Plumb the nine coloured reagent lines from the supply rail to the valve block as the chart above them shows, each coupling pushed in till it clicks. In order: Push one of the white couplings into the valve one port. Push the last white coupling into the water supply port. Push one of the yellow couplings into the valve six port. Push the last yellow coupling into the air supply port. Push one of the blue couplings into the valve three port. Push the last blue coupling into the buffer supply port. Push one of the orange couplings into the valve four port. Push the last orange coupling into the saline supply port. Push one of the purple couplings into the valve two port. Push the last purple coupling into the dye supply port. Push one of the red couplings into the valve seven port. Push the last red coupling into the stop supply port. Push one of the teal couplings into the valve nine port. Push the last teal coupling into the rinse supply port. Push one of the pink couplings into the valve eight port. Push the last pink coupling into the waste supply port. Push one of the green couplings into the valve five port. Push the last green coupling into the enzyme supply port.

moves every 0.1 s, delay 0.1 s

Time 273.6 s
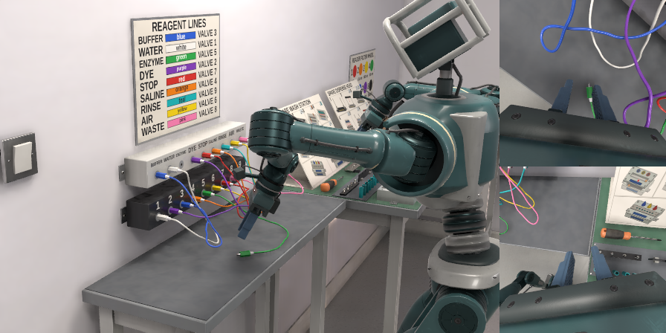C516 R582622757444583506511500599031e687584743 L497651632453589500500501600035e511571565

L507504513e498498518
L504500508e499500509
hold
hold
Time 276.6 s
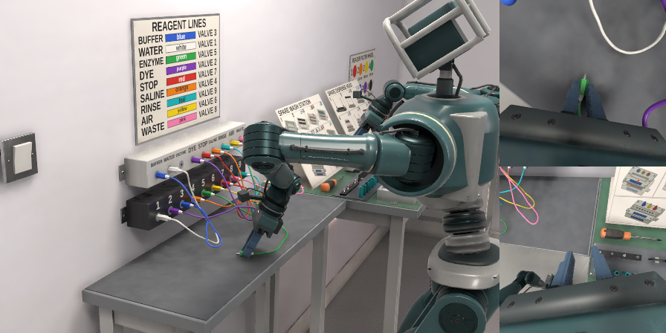C516 R582622757444583506511500599031e687584743 L499667638453588498496500600014e508580576

L502482499e502486498
L503472499
L505461498500501500500
L506454498
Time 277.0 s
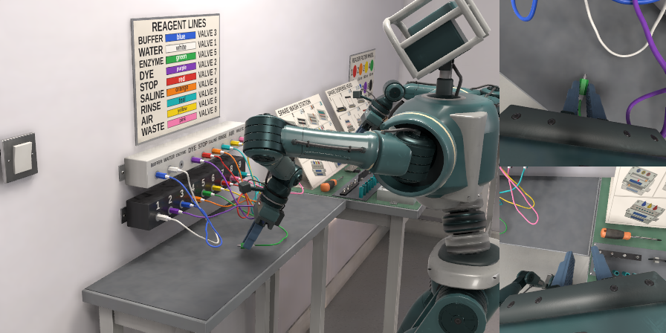C516 R582622757444583506511500599031e687584743 L500659638453588498496500600014e509575574

L505450498500502500500e508473485
L503449500500503500500e510471487
L498449502500504500500
L492449505500505500500
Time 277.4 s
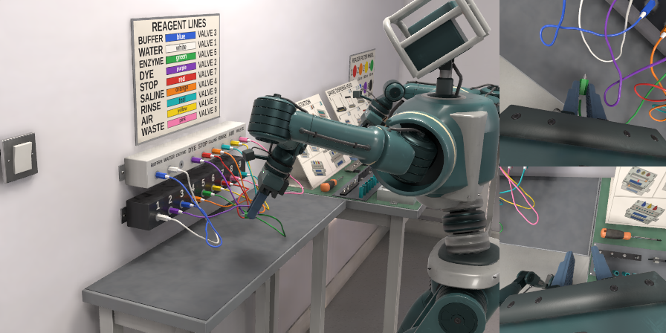C516 R582622757444583506511500599031e687584743 L502637637453588500500500600014e513563567

L486450508500507500500
L482451511500509500500e509483494
L477453513500510501500e508484497
L474456514500512501500
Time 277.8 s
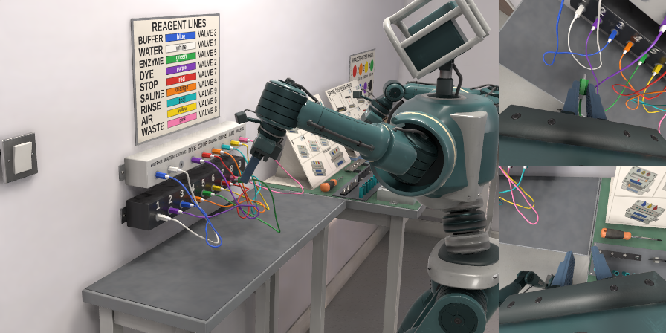C516 R582622757444583506511500599031e687584743 L496615640454589505510500599014e517555562

L470463517501514501500
L467472519501515501500
L467489518500515501500
L469506517500513501500
